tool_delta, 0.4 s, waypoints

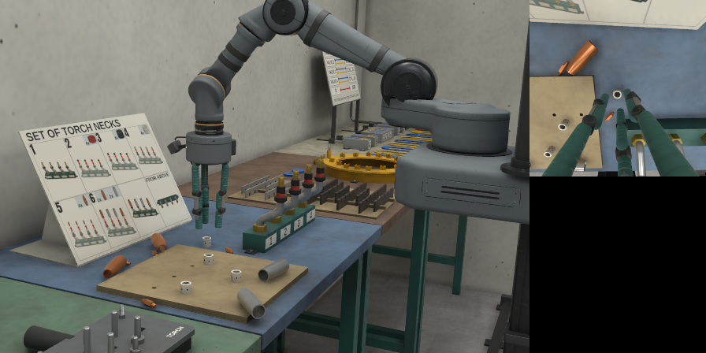R -115 427 1524, 0 100 0, -30 0 95, 36. Base. Camera 475, 1 21 98, 100 -3 0

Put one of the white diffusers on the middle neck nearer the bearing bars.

R501499541500500500500
